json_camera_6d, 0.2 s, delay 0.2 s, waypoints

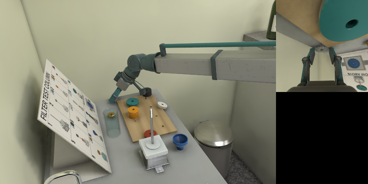R -113 22 1113, -50 64 58, -28 51 -81, 45. Camera 600, -8 -86 -51
{"arm": {"position": [-0.113, 0.022, 1.113], "rotation": [0.818, 0.571, 0.072, -0.285, 0.511, -0.811], "gripper": 0.045}}

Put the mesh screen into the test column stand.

{"arm": {"position": [-0.113, 0.016, 1.106], "rotation": [0.818, 0.571, 0.072, -0.285, 0.511, -0.811], "gripper": 0.033}}
